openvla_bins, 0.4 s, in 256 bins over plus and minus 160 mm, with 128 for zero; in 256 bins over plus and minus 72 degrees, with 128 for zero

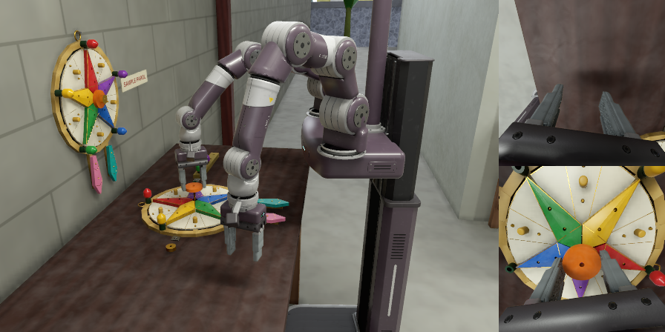R -182 61 1330, 2 93 37, -95 14 -29, 55. L -12 201 967, 2 93 37, -91 -14 39, 58. Base. Camera 642, -2 -93 -37

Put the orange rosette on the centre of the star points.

128 130 130 128 128 128 134 128 128 128 128 128 128 156 128 128 128
